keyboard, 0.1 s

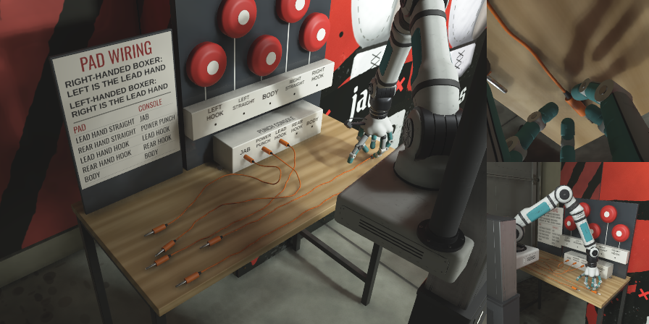R 463 904 1412, 5 100 7, 78 -8 62, 103, tips 0 -119 127, 20 -6 147, 18 25 147, -18 24 146, -19 -6 147. Base. Camera 942, 0 56 83, 100 -1 0

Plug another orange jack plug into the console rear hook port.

> f7 k1
